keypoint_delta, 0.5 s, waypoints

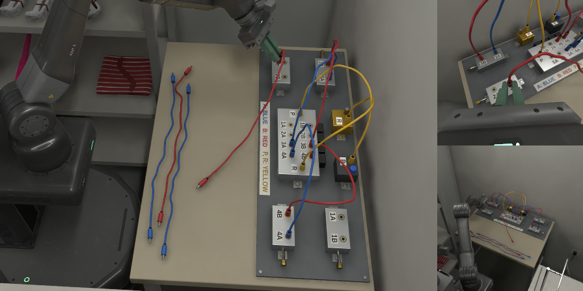R 157 1038 1029, 59 76 -29, -43 -1 -90, 9. Base. Camera 1948, 0 82 57, 100 0 0

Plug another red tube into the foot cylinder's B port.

R512534490510489494519490509 B500500500
